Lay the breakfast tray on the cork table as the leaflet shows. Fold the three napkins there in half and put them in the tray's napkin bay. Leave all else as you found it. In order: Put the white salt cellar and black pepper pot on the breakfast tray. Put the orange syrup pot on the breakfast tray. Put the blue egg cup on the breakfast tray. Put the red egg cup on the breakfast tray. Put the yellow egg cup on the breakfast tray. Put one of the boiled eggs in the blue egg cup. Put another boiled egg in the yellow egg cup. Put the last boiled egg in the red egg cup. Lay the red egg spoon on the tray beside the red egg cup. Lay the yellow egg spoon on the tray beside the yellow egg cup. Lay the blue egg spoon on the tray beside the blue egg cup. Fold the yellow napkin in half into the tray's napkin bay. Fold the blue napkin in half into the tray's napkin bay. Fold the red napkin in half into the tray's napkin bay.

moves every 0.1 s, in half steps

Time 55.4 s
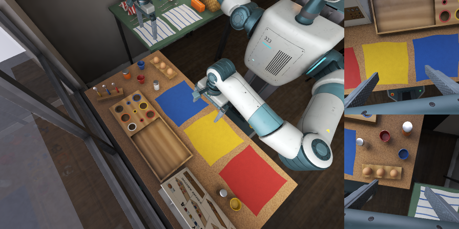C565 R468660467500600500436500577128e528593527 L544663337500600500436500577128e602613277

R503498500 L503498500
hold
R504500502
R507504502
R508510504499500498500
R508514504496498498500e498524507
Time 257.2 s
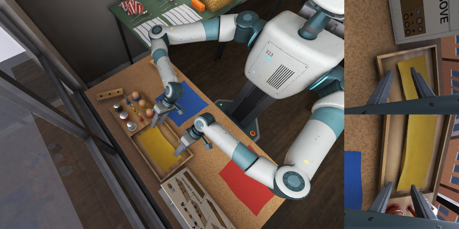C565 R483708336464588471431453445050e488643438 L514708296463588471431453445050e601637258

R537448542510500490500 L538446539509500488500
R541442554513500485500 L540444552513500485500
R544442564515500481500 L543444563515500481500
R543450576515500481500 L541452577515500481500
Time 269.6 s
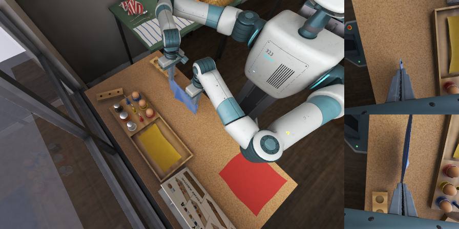C565 R503681395499600499421498438002e497624479 L534681355499600499422499438002e579624283

R508496448 L510496447496500505500
R508492438496498505500 L509494440496500505500
R511494432496500505500 L509494430496500505500
R512492423495500506500 L509494423495500506500
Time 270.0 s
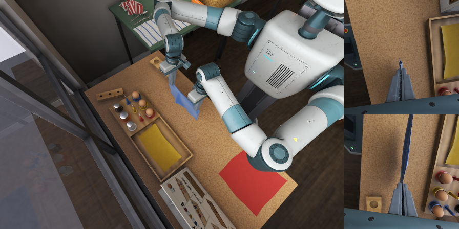C565 R504680386496600497422495438002e493624470 L536680346496600497422495438002e583623276

R510494417493500508500 L510494417494500505500
R507492414493500508500 L506494415492500506500
R502494413493500508500 L502494413492500506500
R493494412495500506500 L492494413493500508500
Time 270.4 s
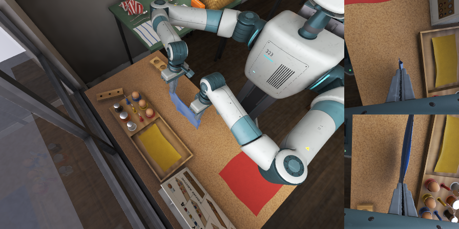C565 R505679372492600494422490438002e489624457 L536679332493600494422490438002e590622267

R484496414493500508500 L484494414493500508500
R476496415492500509500e489498433 L476496415492500509500
R468496419491500512500 L468496419491500512500
R461496422490500513500 L459496423490500513500
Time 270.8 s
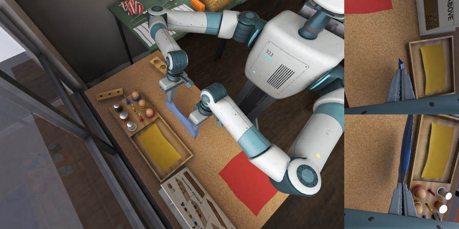C565 R501679357488599490423485439002e487624445 L532679317488599490423484439002e596621261

R453496425488498514500 L451496426488500514500
R447498430488498514500 L445498428488500514500
R440498435490500513500 L441498432490500513500
R439498436490500513500 L439500436490500513500
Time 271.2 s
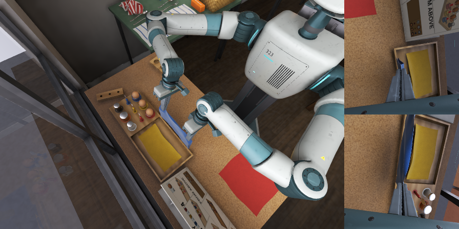C565 R493679347482597485424477439002e486625437 L524679307482597485424476440002e599621259

R437498437490500513500 L435500439490500513500
R435498439490500513500 L437498440490500513500
R435498439490500513500e499500466 L437498440491500514500
R435498439490500513500 L437498440491500514500
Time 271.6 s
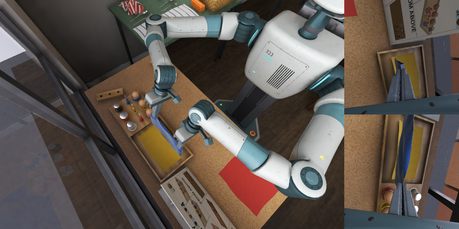C565 R481679335475595480426468441002e486626432 L512679295475595479426467441002e598621260

R435496439490500513500 L438498439490500513500
R438496442490500513500 L439498441490500513500
R443498445490500513500 L443500445490500513500
R451506452490500513500 L449506453491500512500
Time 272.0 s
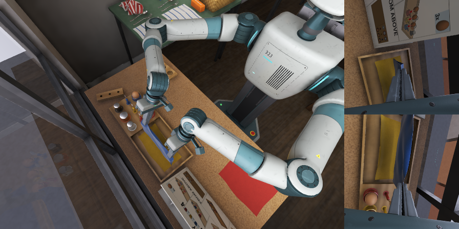C565 R470679325469592475429460443002e486626426 L501680285469591474429459443002e597622261

R457512460 L458512462494500509500
R466518468493500508500 L466518468495500506500
R472518473 L472520473496500505500
R480518480496500505500 L480520480496500505500
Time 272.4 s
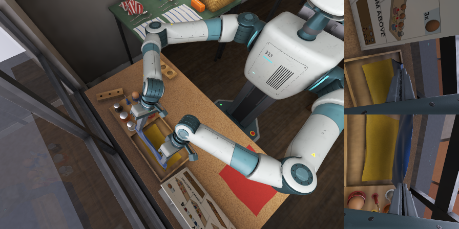C565 R463682319465589472430455444002e486629423 L494682279465589471430455444002e595624263

R486516485 L486518485
R493512490 L493512490
R495508494 L495508494500500503500
R498502497498500501500
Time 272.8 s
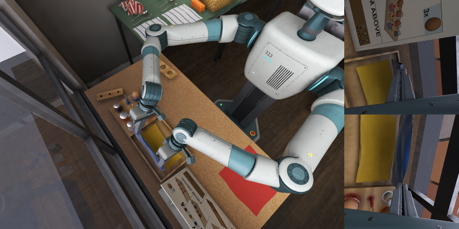C565 R460685317464589471431454444002e486631422 L492685277464588470431453445002e594626263

hold
R503498500498500501500
hold
hold
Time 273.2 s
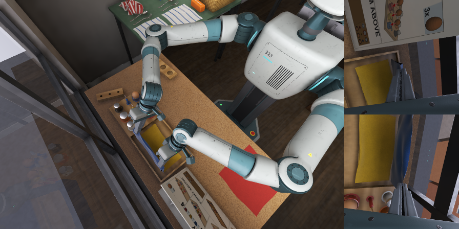C565 R460685317464588470431453445002e486631422 L491685277463588470431453445002e595626263

hold
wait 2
R506500501 L506500501
R507502502 L508502504
R509506506 L512506506
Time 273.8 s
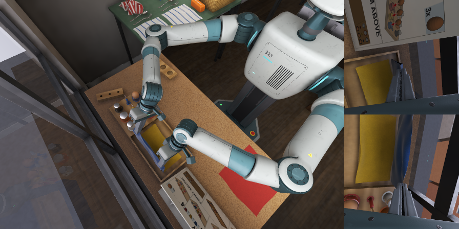C565 R461686317463588470431453445002e486631422 L492686278463588470431453445002e595626263

R512510509 L514510509
R516512511 L517512509
R519516515 L520516513
R522518516 L522518516
